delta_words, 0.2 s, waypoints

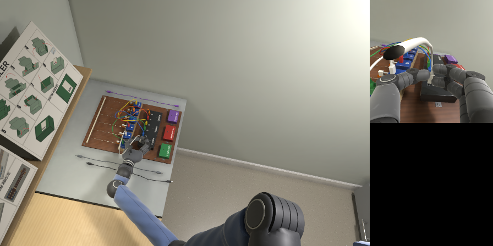R -74 1471 842, 26 20 94, 96 -13 -23, 2, tips 0 -14 158, 15 11 160, -15 11 160. Base. Camera 1557, 10 83 55, 99 -12 0

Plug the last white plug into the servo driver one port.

R down 4 away 2 cw 1 close 2t500506497i500496498m500495498 B500500500
